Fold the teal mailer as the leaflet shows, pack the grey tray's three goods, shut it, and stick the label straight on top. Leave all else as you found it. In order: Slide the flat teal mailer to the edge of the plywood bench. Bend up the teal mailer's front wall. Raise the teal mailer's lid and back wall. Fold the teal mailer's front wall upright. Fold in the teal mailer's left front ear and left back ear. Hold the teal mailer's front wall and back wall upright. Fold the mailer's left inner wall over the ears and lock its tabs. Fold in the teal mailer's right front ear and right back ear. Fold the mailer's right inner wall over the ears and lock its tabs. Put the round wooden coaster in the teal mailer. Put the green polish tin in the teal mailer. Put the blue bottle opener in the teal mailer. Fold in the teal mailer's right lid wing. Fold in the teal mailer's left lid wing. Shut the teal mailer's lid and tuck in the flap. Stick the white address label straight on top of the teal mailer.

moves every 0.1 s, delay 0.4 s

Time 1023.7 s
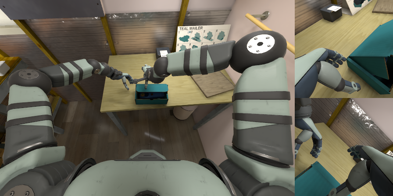C559 R496614355482597515490483598081t512475595i518603595m503604596r489604593e560534299 L473637364544579458465472411062t512498605i517424606m503424605r489423602e419562304 E500558

L502511493
L500510496
L501509497
L501510497
L501513495
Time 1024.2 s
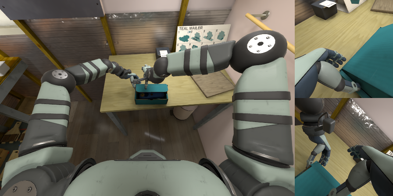C559 R496614355482597516490482598081t512475595i518603595m503604596r489604593e559534299 L482643365544578455465469412062t512498605i517424606m503424605r489423602e424566306 E500558

L501514494t497495500
L501512496t494492501
Lt491490501
Lt490489501
R501500500 Lt489487501
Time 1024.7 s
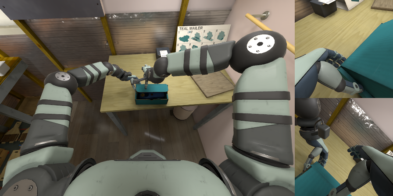C559 R496614355482597516490482598081t512475595i518603595m503604596r489604593e560534299 L482647365544578455465469412068t518504604i517424606m503424605r489423602e425569306 E500558

R501502498 Lt487485500
R501512491501502499500 Lt486484500
R502524484503504497500 Lt485483500
R502532480504505496500 Lt485482499
R501537481505505497500 Lt484481499
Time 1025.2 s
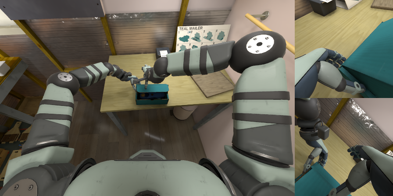C559 R496614355482597515490483598081t512475595i518603595m503604596r489604593e560534299 L481647365544577454464468412069t520505604i517424606m503424605r489423602e426569307 E500558

R500538484508505497500t501501500 Lt484480499
R500537487510505497500t501501500e463533508 Lt483480498
R499529491513504498500e466537506 Lt483479498
R499520494514502499500e470533502 Lt483478498
R500510497509500499500 Lt483477498
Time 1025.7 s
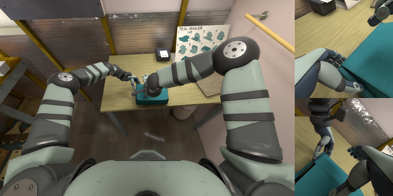C559 R496627348488597522496477597081t512475595i518603595m503604596r489604593e551540303 L482647365544577454464468412067t517503604i517424606m503424605r489423602e426569307 E500558

Lt482476497
Lt482475497
R501500501 Lt482474497
R501501501t500501500 Lt482474496
R500506502501500501500 Lt482473496
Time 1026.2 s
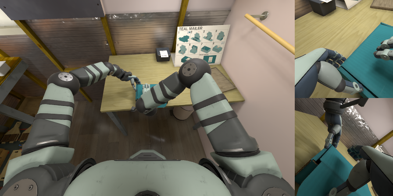C558 R496641344493590542498458591081t513475595i518603595m503604596r489604593e534556306 L482647365544577454465468412066t516502604i517424606m503424605r489423602e427569308 E500558

R500512504 Lt482473496
R501511507501500500500 Lt482472496
R501506510 Lt482472495
R500498511t499500500 Lt482471495
R500491510t499500500
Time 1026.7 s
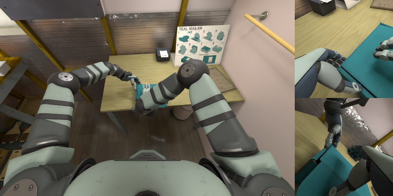C558 R495641344492590543499457590081t513475594i518603595m503604596r489604593e534557306 L482646365544577454465467412065t515501604i517424606m503424605r489423602e427569308 E500558

R501487508 Lt482470495
R501485507t499500500
R500486506
R500486506 Lt483469495
R500486507 Lt484469495
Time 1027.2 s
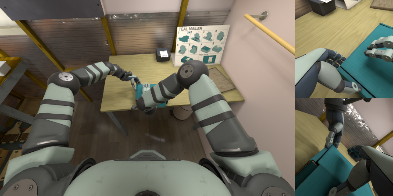C558 R495641348493590543499456590081t512473593i518603595m503604596r489604593e535555306 L482646366544577453465467412064t514501604i517424606m503424605r489423602e427569308 E500558

R500487508t500501501
R500490511 Lt485468495
R501492513
R501495515
R500498515 Lt485468495
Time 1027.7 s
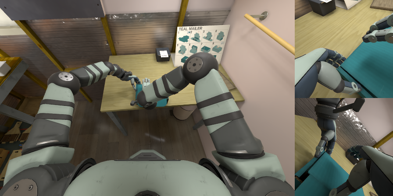C558 R495633351493590543499456590081t512472592i518603595m503604596r489604593e537548305 L482646366544577453465467412064t513501604i517424606m503424605r489423602e427569308 E500558

R500500510 Lt486468495
Rt500499500
hold
R501501501
R501500501
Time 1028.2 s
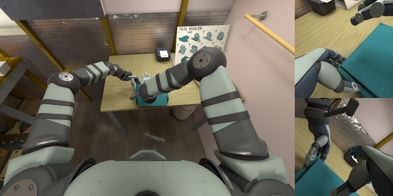C558 R495630357493590543499456590081t512472592i518603595m503604596r489604593e539546305 L482646366544577453465467412064t514501604i517424606m503424605r489423602e427569308 E500558

R501493497497501496500 Lt486469496
R501485491495503493500t499500499
R500481488494502494500 Lt487470496
R500481486492501497500t499500499
R502484483492500499500t501502501
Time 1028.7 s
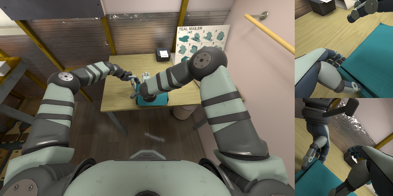C558 R495629358494590543499457590081t512472593i518603595m503604596r489604593e539545304 L482646365544577453465467412064t514500604i517424606m503424605r489423602e427569308 E500558

R503489481492500501500t502503503 Lt486471496
R502497480493500501500e508494499
R501504481495500500500 Lt486471497
R501505488497500500500 Lt486472497
R500502496
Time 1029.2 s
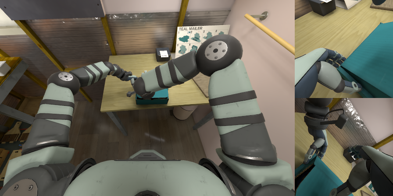C558 R496620349501595531498469595081t512473592i518603595m503604596r489604593e540536301 L482646365544577453465467412064t514500604i517424606m503424605r489423602e427569308 E500558

hold
Lt486472497
hold
hold
R501501502
R501502504
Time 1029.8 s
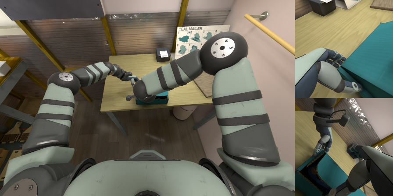C558 R496621342500597525499475597081t513475595i518603595m503604596r489604593e541535300 L482647365544577454465467412065t515501604i517424606m503424605r489423602e427569308 E500558

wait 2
Lt486473497
hold
Lt486473498
R501504504
R500507508
R500508510
R501507510
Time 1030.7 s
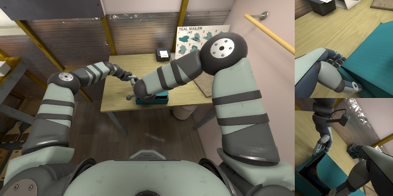C558 R496621342500597525499475597081t513475595i518603595m503604596r489604593e541535300 L482647365544577454465467412065t515501604i517424606m503424605r489423602e427569308 E500558

R501505511501500500500t500501500
R501504511
R500507509502500501500t499502501
R501510506504500502500t499503502
R501513504505500502500t499504502 Lt486473497
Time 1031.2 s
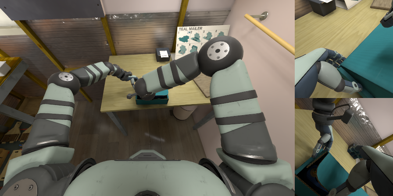C558 R496624347500597525499475597081t513474594i518603595m503604596r489604593e541538302 L482646366544577454465467412064t515501604i517424606m503424605r489423602e427569308 E500558

R501513504506499502500t499503502
R501513505507499502500
R501512506508500502500t499504502
R501510507509500502500t499504502
R501508508509499502500t499505502
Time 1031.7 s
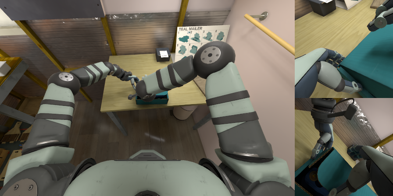C558 R496629350497595532499468595081t513474594i518603595m503604596r489604593e540542303 L482646366544577454465467412064t515500604i517424606m503424605r489423602e427569308 E500558

R501507509510499502500 Lt486473497
R501505510511499503500
R501503510511499502500t500502501
R501502510511500501500t500501501 Lt486472497
R501501507507500500500t500500501
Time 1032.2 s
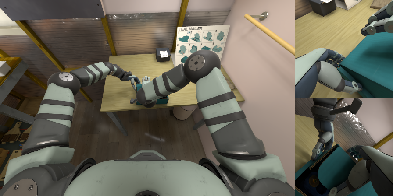C558 R496633353494589544499455590081t512475594i518603595m503604596r489604593e537548305 L482646366544577454465467412064t515500604i517424606m503424605r489423602e427569308 E500558

Rt500499500
hold
Rt499500499
Rt499504502i501495504m500495505r499495505
Rm500491505r500489506
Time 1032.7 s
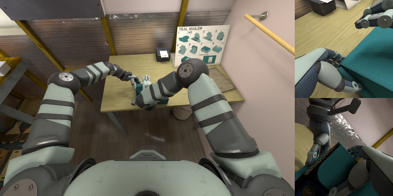C558 R496633357492581558499441581081t513475595i518603595m503604596r489604593e533555305 L482646366544577454465467412064t515500604i517424606m503424605r489423602e427569308 E500558

Ri501486506m500487504r499486506 Lt487472497
Ri501486505m499487503r498486505
Ri502487504m498490503r496485503 Lt487471497
Ri502489503m499492503r497485502
Ri501490503m500491503r500485501
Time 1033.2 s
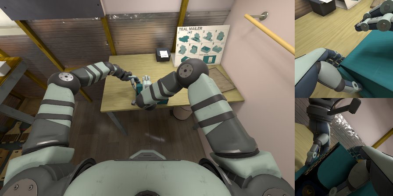C558 R496633357492581558499441581081t513476595i519599599m503597601r489596598e533555305 L482646366544577454465467412064t515500604i517424606m503424605r489423602e427569308 E500558

Ri500491502m500491502r501487500
Ri499490502m500490502r502488500 Lt486471496
Ri499490501m500490501r501489500
Ri499490501m501490501r501490500
Ri499489500m501489500r501490500
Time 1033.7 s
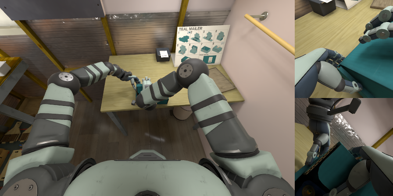C558 R496633357492581558499441581081t513478596i521578605m502581605r486573603e533555305 L482647366544577454465467412064t515500604i517424606m503424605r489423602e427569308 E500558

Ri499489500m501489500r502490499
Ri499489499m500489499r502490498
R501503500498500500500i499489498m500489498r502490498
R501505497495500500500i499489498m501489498r501489497 Lt486472497
R501506495493500500500i499490498m501490498r501490497
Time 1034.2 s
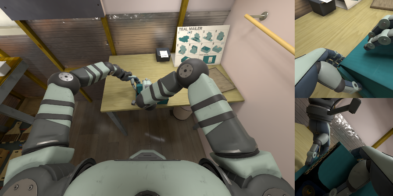C558 R496633357492581558499441581072t513478596i519562607m503564607r488556603e533555305 L482646366544577454465467412064t515500604i517424606m503424605r489423602e427569308 E500558

R501506495492500500500t499502501i499491498m501490497r500493498 Lt485472497
R501505496492500500500i499490497m500490496r500497499 Lt485472497
R501507495491500500500t500502501i499489496m500489495
R500510494490500500500 Lt485473497
R501512494488500500500
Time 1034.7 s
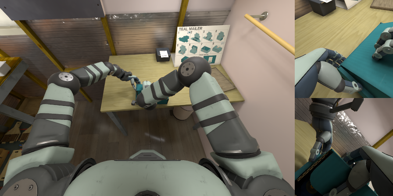C558 R496635355493585552499447585058t513478596i518548605m503549605r489548601e534553305 L482647365544577454465467412064t515500604i517424606m503424605r489423602e427569308 E500558

R501511495
R501504500496500500500t499502501i500497499m501493497
Rt499501501i500502501m500499500
Rt499500500
R501502500t499501500i500497498m500502501 Lt484473497
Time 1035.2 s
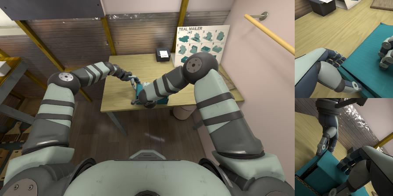C558 R496638352493592539499460592051t513479597i517541603m502545603r489545601e536550305 L482647366544577454465467412064t515500604i517424606m503424605r489423602e427569308 E500558

R501505499494501499500
R501509497488501497500m500501500
R501510495486501497500i500499499m500496498
R501510494485500497500i500499500m501494498
R500507496490500498500m501493497 Lt484473497
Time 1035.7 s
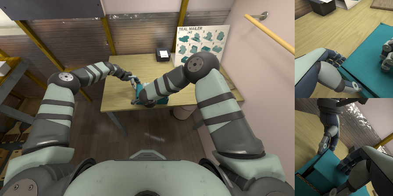C558 R496639351493593537498463593049t512480597i517539602m503544603r489545600e537549305 L482647366544577454465467412064t515501604i517424606m503424605r489423602e427569308 E500558

Rm501495498
R500502500499500500500
hold
Lt484474497
R501500501 L501500501500500500500
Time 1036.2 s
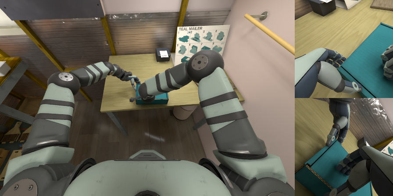C558 R496642348498599516499484599045t512480597i517537601m503538600r489545600e539548305 L482647365544577454465467412065t515501604i517424606m503424605r489423602e427569308 E500558

hold
hold
Ri500501500 Lt498492499
L500498497t501500501
Lt503506502
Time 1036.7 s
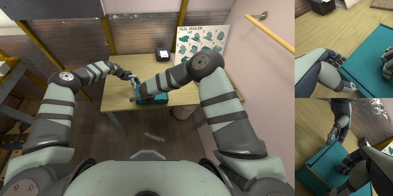C559 R496642348498599515498485599043t512480597i517536600m504537600r489545600e539547304 L482646365544576452465466413048t500484603i517424606m503424605r489423602e428569307 E500558

R501500498 Lt506510502
Lt507512502
R501503495495500499500 L501505498501500500500t508512501
R501506490489500498500 L500510495503500500500t508511501
R501506491491500499500 L500508495503500500500t510509500
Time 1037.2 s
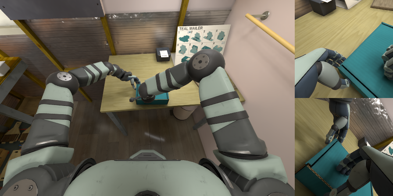C559 R496642347498599515498485599044t512481597i517536600m504537600r489545600e539547303 L482647364544577453465467412044t499481603i517424606m503424605r489423602e426569306 E500558

R501505494496500499500r500498499 L500503497t510507500
Lt509505500
R501504497499500500500 L502500499
Rr500498500 Lt506501500
R501504496r501498499
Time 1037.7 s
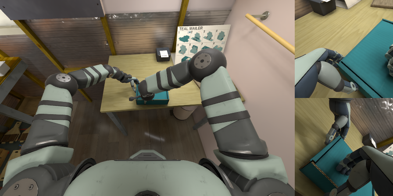C559 R496643345500600505499495600044t512480597i517536600m504537600r489545600e540547303 L481650364544578456464470411061t510497604i517424606m503424605r489423602e425570306 E500558

R501503496t500499500i501510504m499508503r500505501 Lt505499500
R501492497t501502503i501522506m500520506r500515503 L499495499t504498500
R502478498t501506505i501521506 L495491501
R510470500504500502500t500510506 L491482502t502498500
R520472500507499505500 L489473500500500501500t497499500
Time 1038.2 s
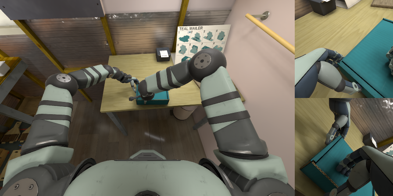C559 R496644345500600504499496600043t512480597i517535599m504537600r490542599e540547303 L481650364544578456464470411064t514501604i517424606m503424605r489423602e425570306 E500558

R530481501510499507500t500508503 L490468496501502502500t496499500
R538490501513499509500t500509502r500501500 L491468491503505503500t496499500
R541495502513498510500t500510501 L494476484505508505500
R540496502513498510500t500510500 L498487477506511507500
R536496501512499509500t500510500e555510491 L500493477506511507500
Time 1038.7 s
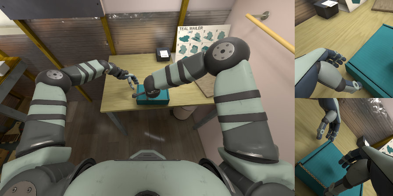C559 R502632345495599511498489599055t512489603i518557605m504557606r490556602e547539301 L477641364544578456464470412062t516499604i517424606m503424605r489423602e422565305 E500558

R530497500511499508500t500510500e552515489 L500495479505510506500
R527497501510499507500t500511500e547519487 L500496480505510505500
R526496502509499507500t500511500e542523486 L500496481505509505500
R525495502509498507500t500511500e536525487 L500495481505509505500
R526495502510498507500t500507500e532529487 L500495481505509505500
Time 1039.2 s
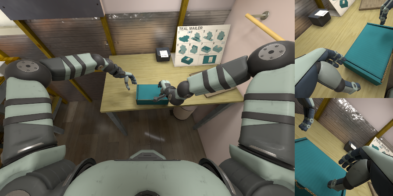C559 R523629347477591535500464593038t512506605i518557605m504557606r490557602e579541296 L474632354526587458451475417062t513498604i517424606m503424605r489423602e415551300 E500558

R531495503512499509500t500506500e533537483 L499496478505510506500
R536495503514499510500t500505499i500497499m500499499 L499495474506512508500
R540495503516498510500t500502500i499500500m499500500 L500494472507513508500e498486493
R539495503515498510500t500501500 L500494471507513508500
R531496502512499508500i500501500 L499495474507513507500
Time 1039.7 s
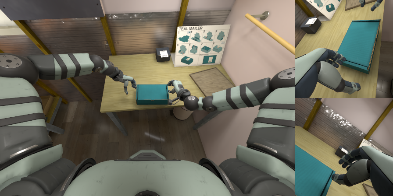C559 R538628348466580549504449586025t513520605i518557605m504557606r490557602e600555287 L473630344510593464439477424062t513498604i517424606m503424605r489423602e413543297 E500558

R522497501509499505500 L498496478506511506500
R511498500505499503500 L498498486503506504500
R502498500502500501500 L499499494501502501500
hold
hold
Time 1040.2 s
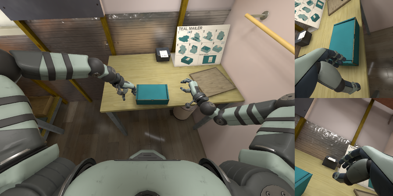C559 R555626350454561564511432573022t513522605i517556605m503557606r490557602e609566280 L472627332491597476427477436062t513498604i517424606m503424605r489423602e411537293 E500558

hold
hold
R499499498 L499499499
R498498497 L499499500
hold
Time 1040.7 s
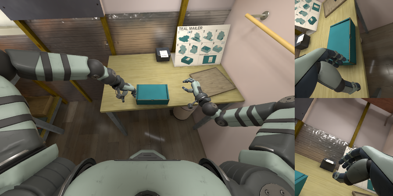C559 R557625350453559566512430571022t513522605i518556605m503557606r490557602e610568279 L472627329488597478425477438062t513498604i517424606m503424605r489423602e412535292 E500558

hold
hold
B503499502
B511495509
B522489519
B533484528
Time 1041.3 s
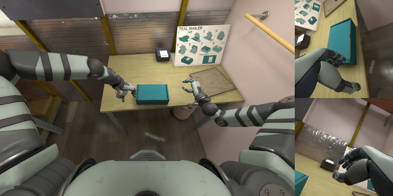C559 R557625350453559566512430571022t513522605i518556605m503557606r490557602e610568279 L472627330488597478425477438062t513498604i517424606m503424605r489423602e411535292 E500558

B541480535
B546478539
B547478539
B544480537
B538482533
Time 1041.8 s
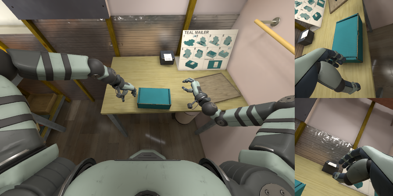C558 R557625351453559566512430571022t513522605i518556605m503557606r490557602e610568280 L472627331488597478425477438062t513498604i517424606m503424605r489423602e412535293 E500558

B530486526
B519491516
B507497507
hold
L498498496
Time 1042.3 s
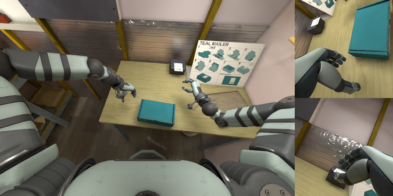C559 R556625349453559566512430571022t513522605i518556605m503557606r490557602e610567277 L472627329488597477425476438062t513498604i517424606m503424605r489423602e411534290 E500558

hold
hold
hold
hold
hold
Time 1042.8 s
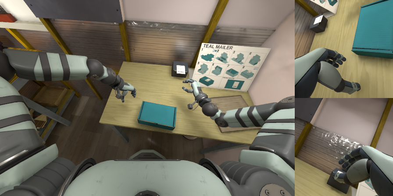C559 R557624350453559566512430570022t513522605i518556605m503557606r490557602e611568279 L472627330488597478425477438062t513498604i517424606m503424605r489423602e411535293 E500558

hold
hold
R501504511502500500500
R504510524504500499500
R506515534506500499500
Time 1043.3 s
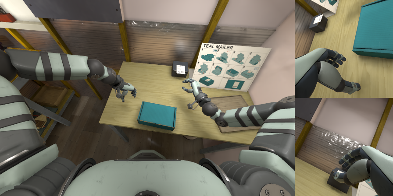C559 R557625350453559566512430571022t513522605i518556605m503557606r490557602e610568278 L472627330488597478425477438062t513498604i517424606m503424605r489423602e411535292 E500558

R507517540507499499500
R508518541507499499500
R508518539507500499500
R506517532507501499500
R504516526507501499500
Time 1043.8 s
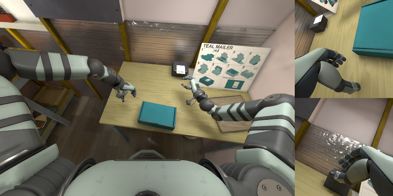C559 R559630362453555570511425566022t513522605i518556605m503557606r490557602e605573284 L472627330488597478425477438062t513498604i517424606m503424605r489423602e411535292 E500558

R503516522507500498500
R503514517507500498500
R502507509
R501501502502501500500
R501498499
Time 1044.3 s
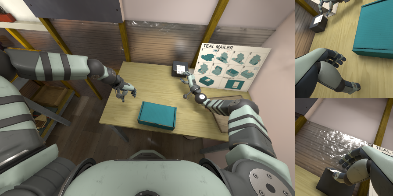C559 R563640381453546576509417555022t513522605i518556605m503557606r490557602e592591290 L472627330488597478425477438062t513498604i517424606m503424605r489423602e411535292 E500558

hold
R500498499
R500498505
R503502510499501499500
R509509511497503499500e480521496
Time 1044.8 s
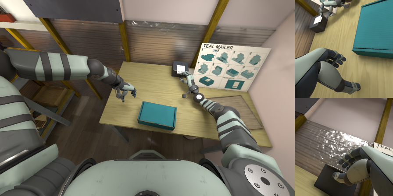C559 R563643385454542578508414551022t513522605i518556605m503557606r490557602e584604289 L472627330488597478425477438062t513498604i517424606m503424605r489423602e411535292 E500558

R504503512498502500500e478522494
R497498513m501500500e485511498
R496496513r500497500
R498498513501500501500
R501497512501500501500r500497499e495483515
